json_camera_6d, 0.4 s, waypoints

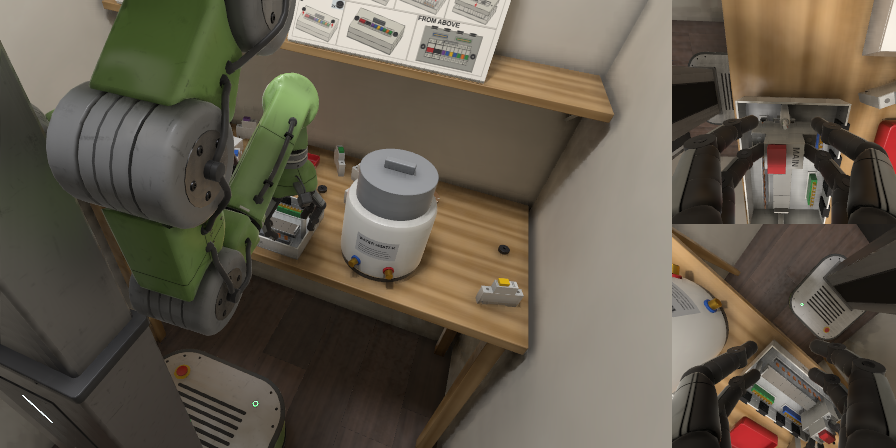R -90 -1 760, -8 73 68, -91 23 -35, 58, tips 19 -37 147, 18 37 146, -18 37 147, -18 -37 146. L -277 -86 918, -8 72 68, 35 -62 70, 57, tips 18 37 146, 18 -36 147, -18 -27 148, -18 29 149. Base. Camera 1442, 8 -73 -68
{"right": {"position": [-0.090, -0.001, 0.760], "rotation": [0.409, 0.649, -0.642, -0.909, 0.228, -0.349], "gripper": 0.058, "thumb": [0.019, -0.037, 0.147], "index": [0.018, 0.037, 0.146], "middle": [-0.018, 0.037, 0.147], "ring": [-0.018, -0.037, 0.146]}, "left": {"position": [-0.277, -0.086, 0.918], "rotation": [-0.935, -0.291, 0.202, 0.345, -0.624, 0.701], "gripper": 0.057, "thumb": [0.018, 0.037, 0.146], "index": [0.018, -0.036, 0.147], "middle": [-0.018, -0.027, 0.148], "ring": [-0.018, 0.029, 0.149]}, "base": [0.000, 0.000, 0.000]}

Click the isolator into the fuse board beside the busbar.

{"right": {"position": [-0.090, -0.001, 0.760], "rotation": [0.409, 0.649, -0.642, -0.909, 0.229, -0.348], "gripper": 0.058, "thumb": [0.019, -0.036, 0.147], "index": [0.018, 0.037, 0.146], "middle": [-0.018, 0.037, 0.147], "ring": [-0.018, -0.037, 0.146]}, "left": {"position": [-0.278, -0.087, 0.916], "rotation": [-0.935, -0.295, 0.197, 0.345, -0.623, 0.702], "gripper": 0.058, "thumb": [0.018, 0.037, 0.146], "index": [0.018, -0.036, 0.147], "middle": [-0.018, -0.025, 0.147], "ring": [-0.018, 0.026, 0.147]}, "base": [0.000, 0.000, 0.000]}
